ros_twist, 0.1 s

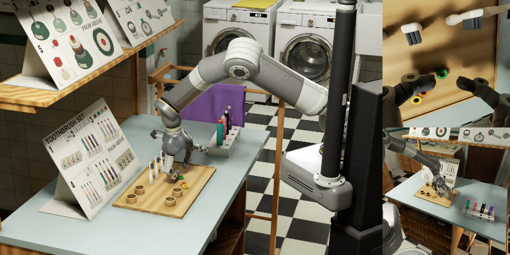R 521 311 889, 10 -21 -97, 41 -88 23, 32, tips 0 -29 158, 30 125 157, 0 26 160, -30 124 157. Camera -1173 1296 1867, 79 -48 -38, -52 -86 0

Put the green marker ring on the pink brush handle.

twist: {linear: {x: -0.010, y: 0.003, z: -0.058}, angular: {x: 0.00, y: 0.00, z: 0.00}}
gripper: {position: 0.032}
thumb: {thumb_x: 0.000, thumb_y: 0.000, thumb_z: 0.000}
index: {index_x: 0.000, index_y: 0.000, index_z: 0.000}
middle: {middle_x: 0.000, middle_y: 0.000, middle_z: 0.000}
ring: {ring_x: 0.000, ring_y: 0.000, ring_z: 0.000}
